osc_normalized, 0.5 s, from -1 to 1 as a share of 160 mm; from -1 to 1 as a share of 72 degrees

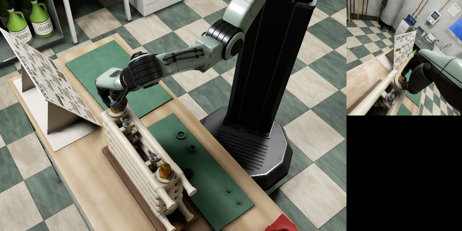R 645 -355 262, -1 -4 -100, -33 -94 4, 6, tips 8 38 147, 23 72 149, 8 54 76, -14 51 68. Base. Camera 1227 77 1126, -56 -23 -79, -38 93 0

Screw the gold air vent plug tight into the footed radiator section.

[0.000, 0.006, 0.004, 0.000, 0.000, -0.002, 1.00, -0.066, -0.152, 0.079, -0.025, 0.120, 0.058, 0.000, -0.004, 0.029, 0.006, -0.006, 0.029, 0.000, 0.000, 0.000]
